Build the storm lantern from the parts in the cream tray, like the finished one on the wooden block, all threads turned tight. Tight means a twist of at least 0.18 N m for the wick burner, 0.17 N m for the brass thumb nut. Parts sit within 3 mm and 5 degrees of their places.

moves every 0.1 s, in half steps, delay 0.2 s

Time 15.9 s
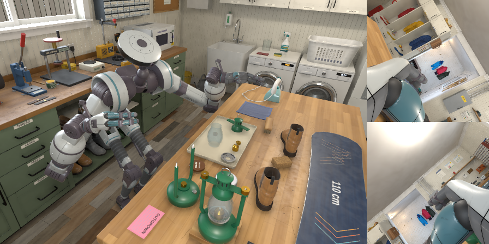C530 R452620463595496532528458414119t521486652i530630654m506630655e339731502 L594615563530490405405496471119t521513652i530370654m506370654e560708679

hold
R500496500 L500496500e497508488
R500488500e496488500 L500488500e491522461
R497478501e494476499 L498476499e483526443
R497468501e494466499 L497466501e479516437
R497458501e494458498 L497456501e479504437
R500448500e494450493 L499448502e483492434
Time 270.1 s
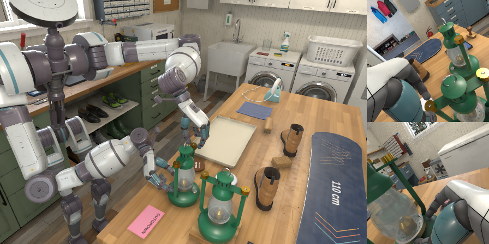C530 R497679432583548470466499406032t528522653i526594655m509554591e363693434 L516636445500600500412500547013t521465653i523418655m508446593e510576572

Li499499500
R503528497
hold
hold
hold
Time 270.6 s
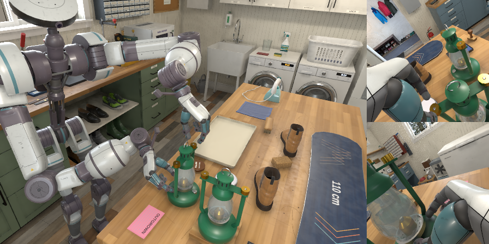C530 R497679432583548470466499406032t528522653i526594655m509554591e363693434 L516631445500600500412500547015t521467653i523417655m508445593e510573572

Lt500503500i500495501m500500502
L504504495t499515502i500481503m499498519
Lt500531502i503468502m498475547
Lt500539499i507462498m498446556
Lt501531497i508473497m500435541
Lt500519496i508484497m503447515
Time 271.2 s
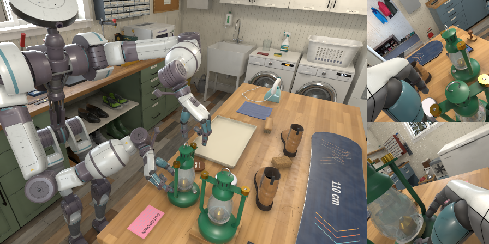C530 R497679432583548470466499406032t528522653i526594655m509554591e363693434 L516630445500600500412500547040t521481655i523399658m507443615e510573572

Lm503471501
hold
Lt500495501i501503501m500500499
L503504497500498500500t500491501i500507501m500506500
L503504497501496498500t500488501i500510501m500510500
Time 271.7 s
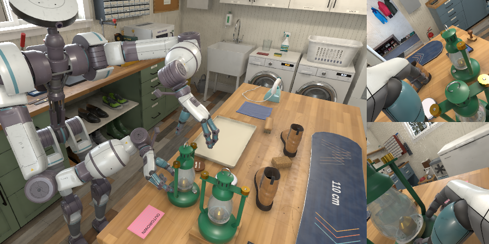C530 R497679432583548470466499406032t528522653i526594655m509554591e363693434 L516630445500600500412500547119t521513652i533370654m509370655e510573572

L503504497503496499500t500489500i500511500m500511500
L503504497503496499500t500489500i500510500m500511500
L503504497501496498500t500489500i500510500m500511500
L503504497502496496500t500489500i500510500m500511500
L503504497503496497500t500489500i500511500m500511500
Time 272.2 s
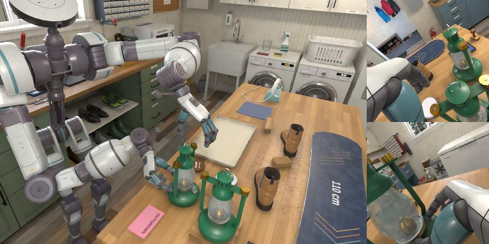C530 R497679432583548470466499406032t528521653i526594655m509554591e363693434 L516630445501600501411501545093t521498653i533385655m509384654e510572571

L502504494503496499500t500489500i500511500m500511500
L502504494501496498500t500490500i500511500m500511500
L503504497501496498500t500491500i500511500m500511500
L503504497503496497500t500491500i500511500m500511500
L503504497503494497500t500492500i500511500m500511500
